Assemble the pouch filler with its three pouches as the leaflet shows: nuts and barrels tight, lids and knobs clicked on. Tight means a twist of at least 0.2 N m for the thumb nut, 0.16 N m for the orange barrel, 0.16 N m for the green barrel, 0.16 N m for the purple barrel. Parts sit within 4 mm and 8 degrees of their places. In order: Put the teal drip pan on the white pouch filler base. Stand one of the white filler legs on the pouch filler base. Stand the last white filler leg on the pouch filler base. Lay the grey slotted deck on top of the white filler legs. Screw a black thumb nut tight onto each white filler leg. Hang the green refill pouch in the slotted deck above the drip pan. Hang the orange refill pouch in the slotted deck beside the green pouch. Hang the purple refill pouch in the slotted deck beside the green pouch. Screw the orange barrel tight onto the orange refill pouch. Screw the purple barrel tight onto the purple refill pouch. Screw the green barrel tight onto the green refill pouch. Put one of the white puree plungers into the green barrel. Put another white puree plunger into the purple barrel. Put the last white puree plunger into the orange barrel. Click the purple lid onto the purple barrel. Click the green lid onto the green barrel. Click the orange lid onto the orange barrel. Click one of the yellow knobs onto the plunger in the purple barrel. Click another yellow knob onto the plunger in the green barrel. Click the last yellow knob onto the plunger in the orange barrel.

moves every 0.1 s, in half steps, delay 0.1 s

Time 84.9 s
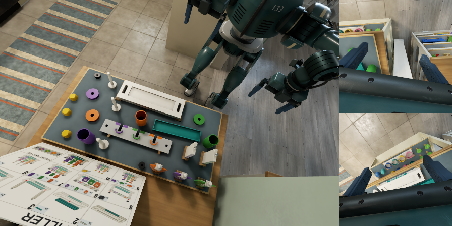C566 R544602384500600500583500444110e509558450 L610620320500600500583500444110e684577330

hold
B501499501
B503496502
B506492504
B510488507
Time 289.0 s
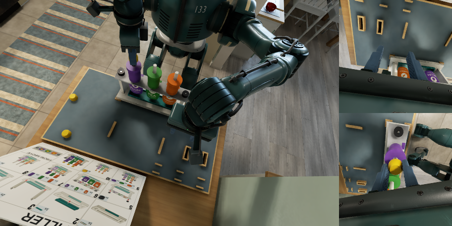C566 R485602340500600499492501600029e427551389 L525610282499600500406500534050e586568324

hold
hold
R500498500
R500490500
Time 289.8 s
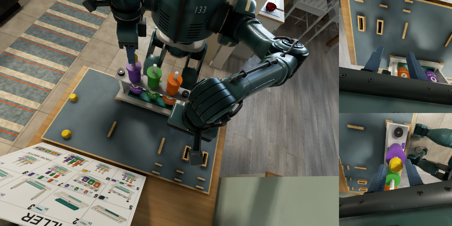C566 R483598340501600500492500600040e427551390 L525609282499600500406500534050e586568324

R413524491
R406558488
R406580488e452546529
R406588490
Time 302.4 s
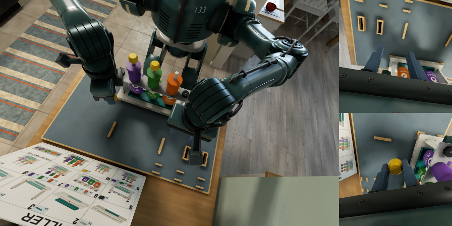C566 R473612311500600499492501600029e432562375 L525609282499600500406500534050e586568324

R591422533
R594428535
R596438536
R600458537
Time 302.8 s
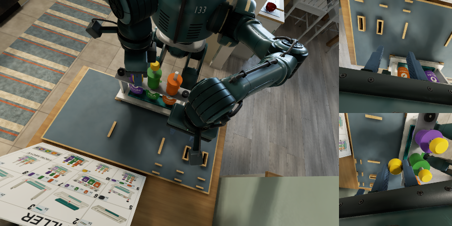C566 R493595319500600499492501600029e442552375 L525609282500600500406500534050e586568324

R605480538
R597504535e553480493
R581520530
R552524521
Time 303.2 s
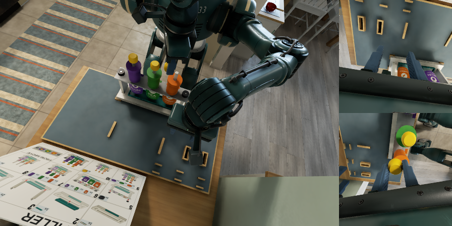C566 R515592327500600499492501600029e455546373 L525609282499600500406500534050e586568324

R530520511
R512512504
hold
hold
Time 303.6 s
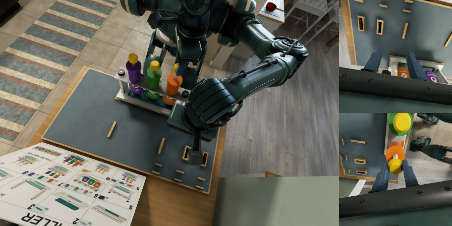C566 R521596329500600500492500600029e459546372 L525609282499600500406500534050e586568324

hold
R498506499
R497514500
R497518500
R497518500
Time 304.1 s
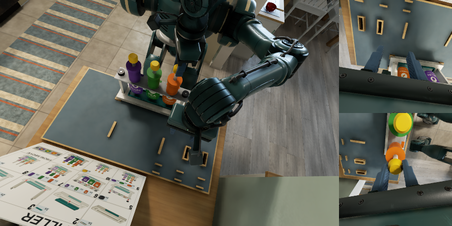C566 R521598329500600500492500600029e458547372 L525609282499600500406500534050e586568324

R500516500
R500516500
R500516500
R498514499
